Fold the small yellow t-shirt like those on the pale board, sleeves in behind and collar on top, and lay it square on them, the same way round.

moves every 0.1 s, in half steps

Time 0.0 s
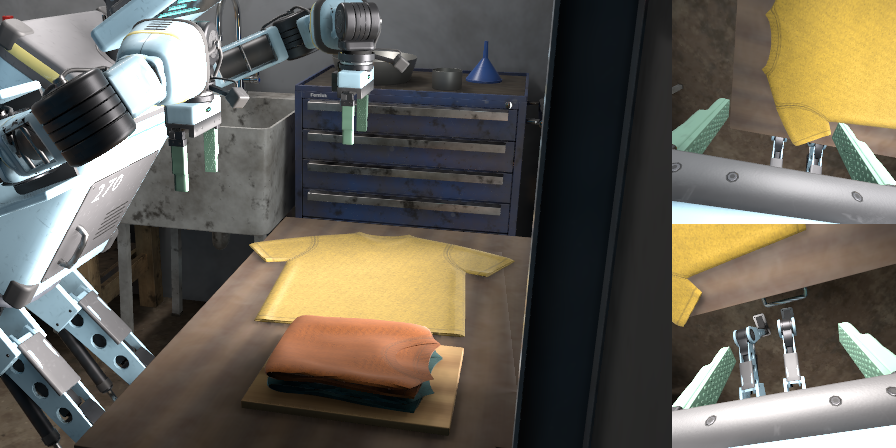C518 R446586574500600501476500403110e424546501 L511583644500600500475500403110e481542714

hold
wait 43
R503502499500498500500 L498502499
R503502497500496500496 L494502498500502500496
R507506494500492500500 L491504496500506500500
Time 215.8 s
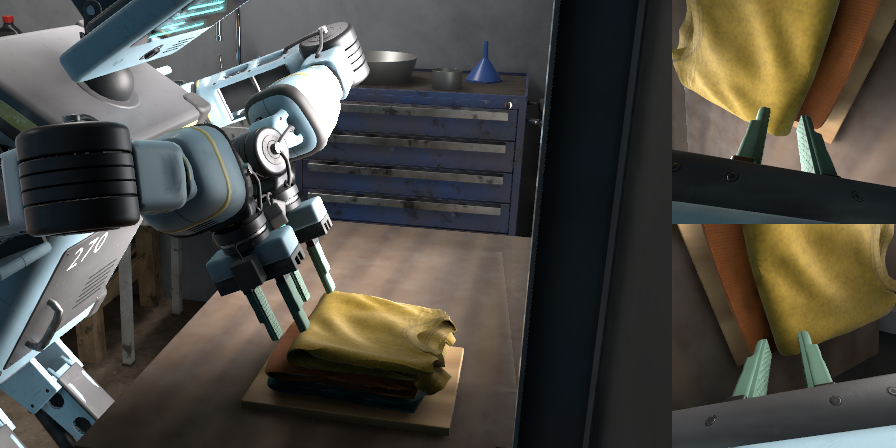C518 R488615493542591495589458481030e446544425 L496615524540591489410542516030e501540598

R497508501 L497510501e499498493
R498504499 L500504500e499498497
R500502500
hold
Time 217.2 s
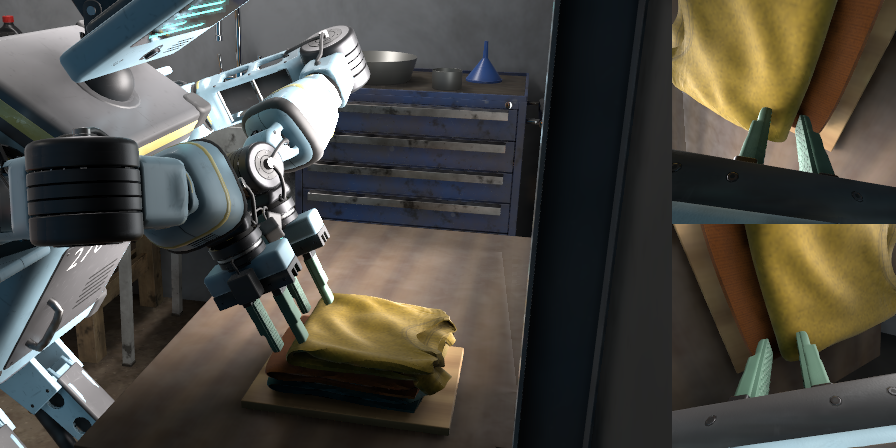C518 R489619493545589495587455481027e447546425 L496619523544589488412545516027e501541596

R505510498499500497500 L505508498499500497500
R505508498 L505510498
R504508500 L505510498
R504506500 L505506498501500498500
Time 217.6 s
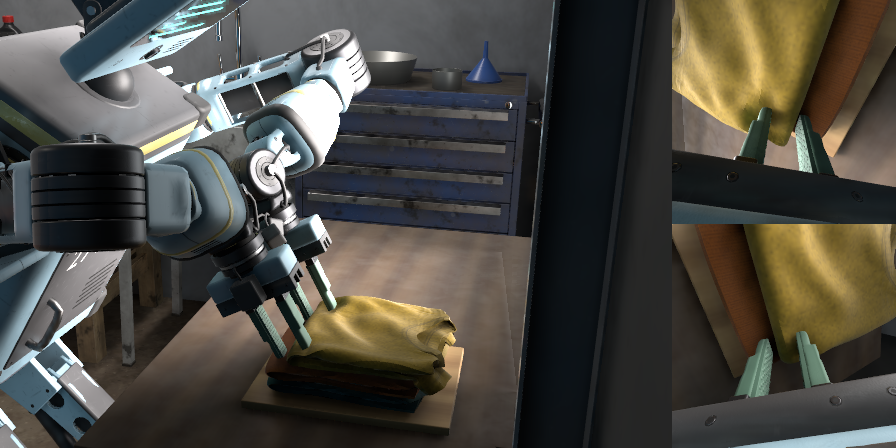C518 R490621493546589494587454481027e447548425 L497621523545589488413546516027e502542595

R504504500501500498500 L504504500
R503502499
hold
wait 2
R503500499498500499497 L503500499498500499496
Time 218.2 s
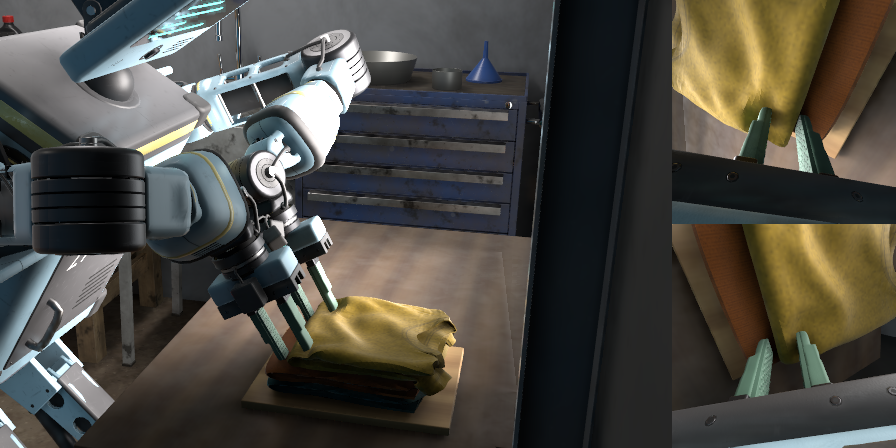C518 R490621493547588495586453481027e447548425 L497621523545588488413547516027e502542595

R503500499497502501500 L503502499498500499490
R503502499497502501497 L503502499500500500497
R503502499500500500495 L503502499
R503502499500500500495 L503502499
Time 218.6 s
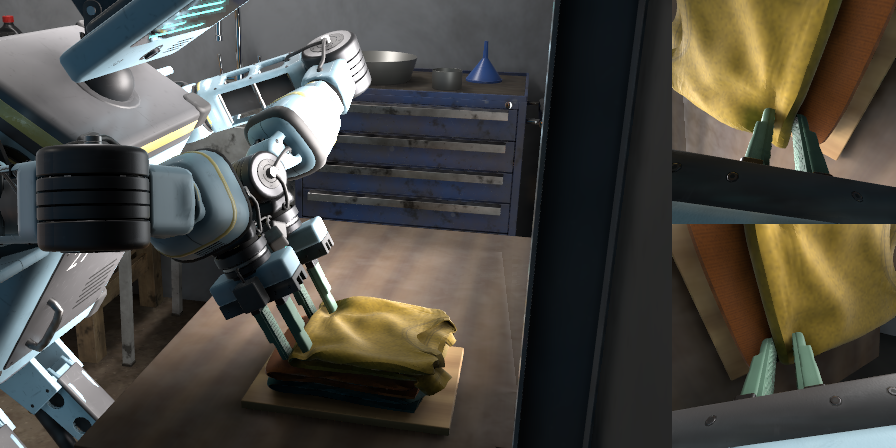C518 R491621493547588493586453481019e448548425 L498621523545588488413547515021e502543595

R503502499500500500500 L503502499500500500497
hold
hold
R500500500500500500497 L502500501500500500497
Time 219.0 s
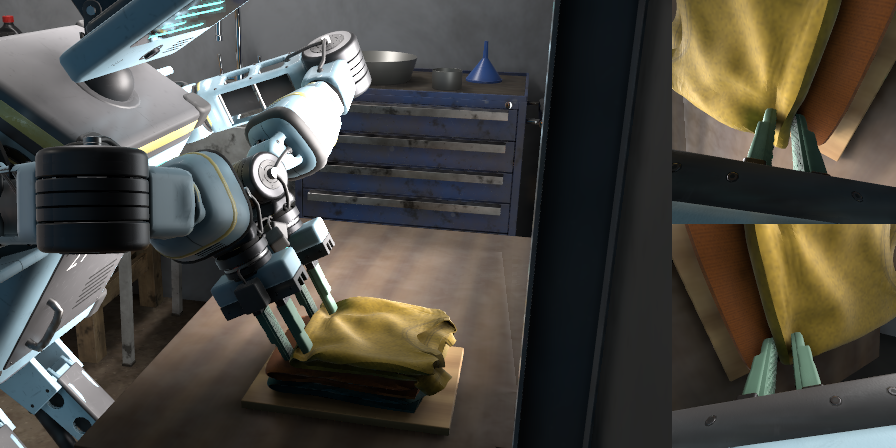C518 R491621493547588493586453481017e448548425 L498622523545588488413547515018e502543595

hold
R502500501 L503502499
R503502499500500500497 L503502499500500500497
hold
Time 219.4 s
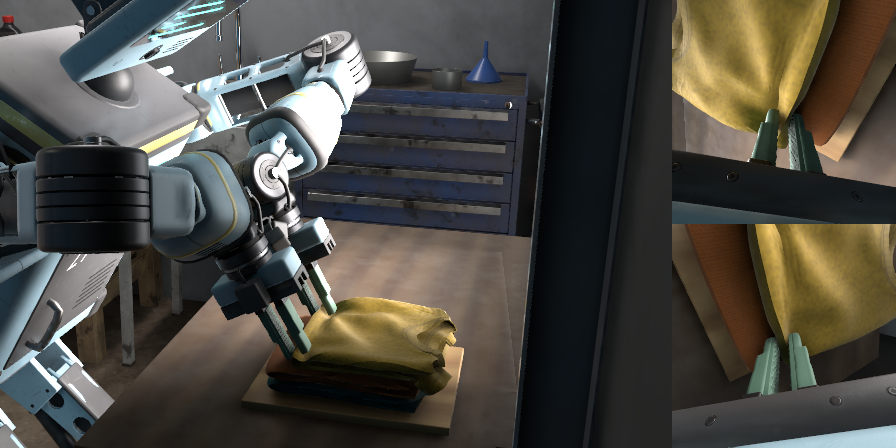C518 R491621493547588493586453481012e448548425 L498622523545588488413547515013e502543595

hold
R500500500500500500494 L500500500500500500494
R500500500500500500494 L500500500500500500494
hold
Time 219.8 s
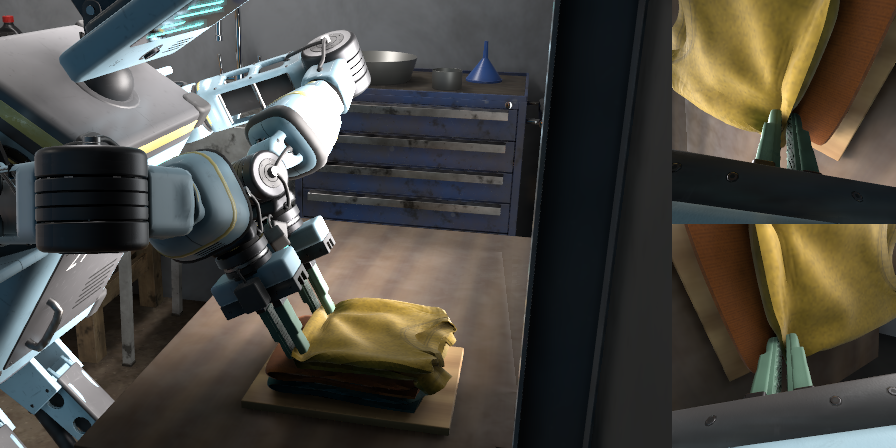C518 R491621493547588493586453481007e448548425 L498621523546588487413547515008e502543595

hold
hold
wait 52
R500498500 L500502500
R500496500 L498498499
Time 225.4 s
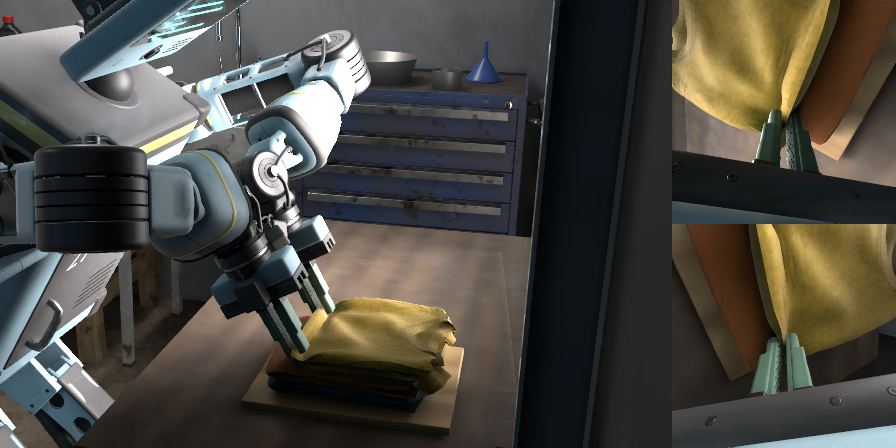C518 R491621493547588493586453481007e448548425 L498621523546588487413547515008e502543595

R498494499 L498496499
R497494501 L497494501
R497494501 L497494501
R497494501 L497496501
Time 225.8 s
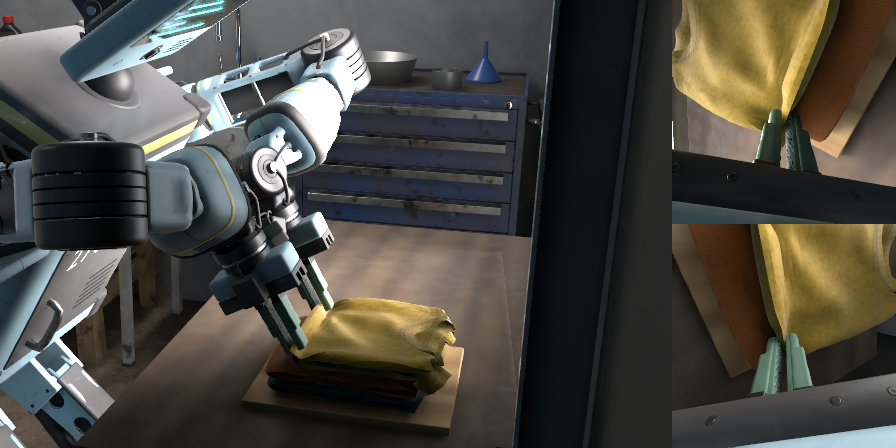C518 R491619493547588493586453481007e448547425 L498620523545588487413547515008e501542595

hold
hold
L500500500
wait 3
L497498501
R499498502
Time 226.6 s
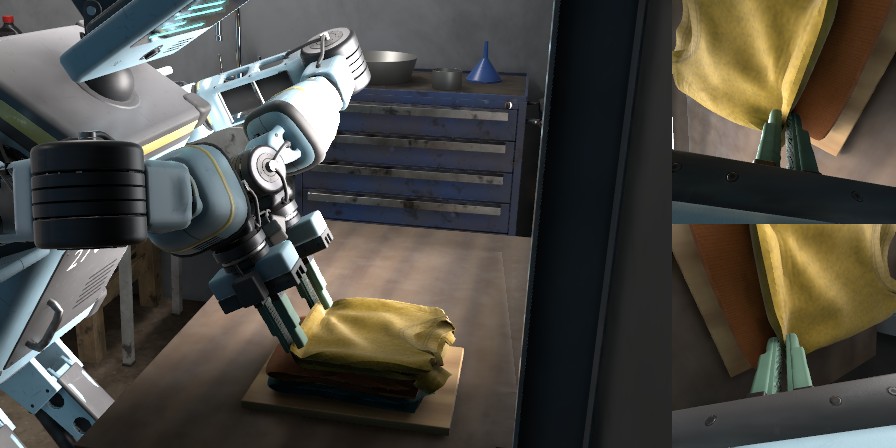C518 R490619493547588493586453481007e447547425 L497619523545588487413547515008e501542596

R497496501501498498500 L496496500501500498500
R496496500502498496500 L496496500500500496500
R494496499500500496500 L494496499
R493496501 L493496501499498497500
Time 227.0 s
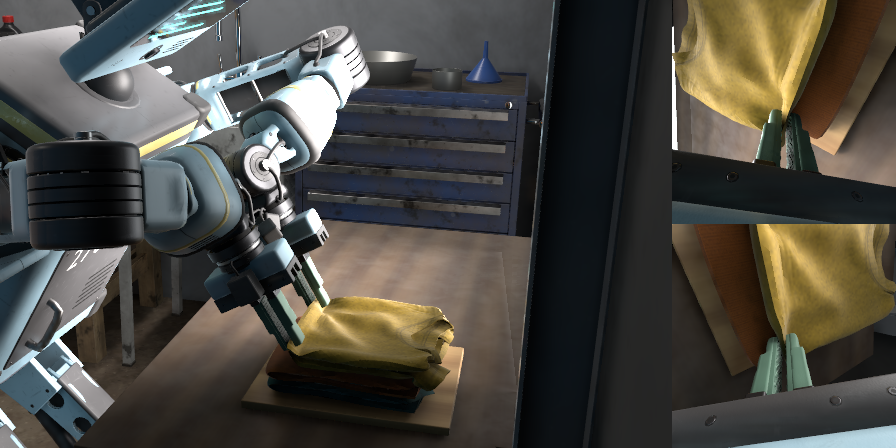C518 R489618493549587494585451482007e447547425 L496618523547587487414549515008e501541595

R493496501499500497500e499488506 L492496503500498496500
R493496501500500496500e498490504 L493496501500500496500
R491496501e498500499 L493496501
R491498501499500497500 L493496501499500497500
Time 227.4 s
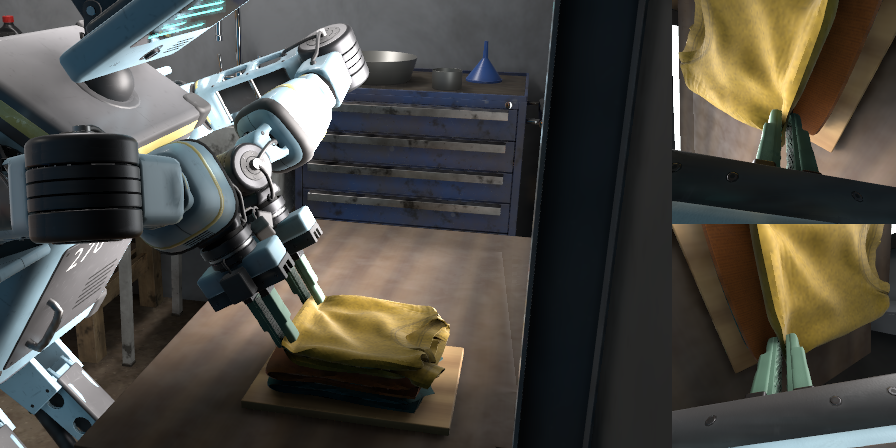C518 R488617493551586493584449482007e447546425 L495617523550586487415551515008e500540594

R491498501 L491498501
R491498501499500497500 L491498501499500497500
R491498501 L490498502500500496500
R490498502499500497500 L490498502
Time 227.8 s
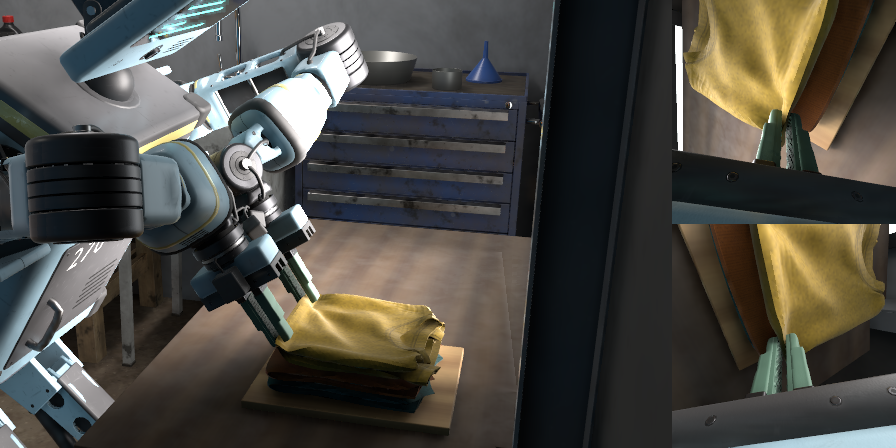C518 R486617494553585493583447482007e447546425 L493617524552585487417553515008e500539592

R491498501 L491500501e495492491
R493500501499500497500 L493500501499500497500
R493500501 L495500502
L495500502
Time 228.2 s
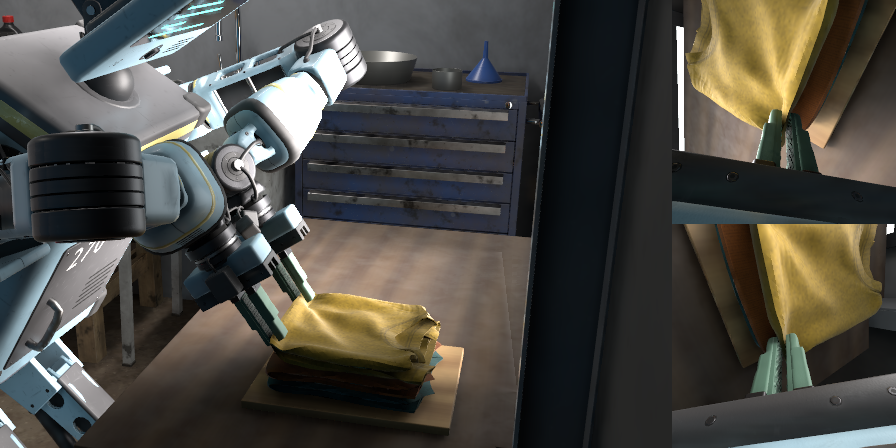C518 R484617494554584492582445482007e447546425 L491617524553584486417554514008e499538591

hold
hold
hold
R497504501501500503500 L500504500501500503500
R496510500 L498510499502500505500
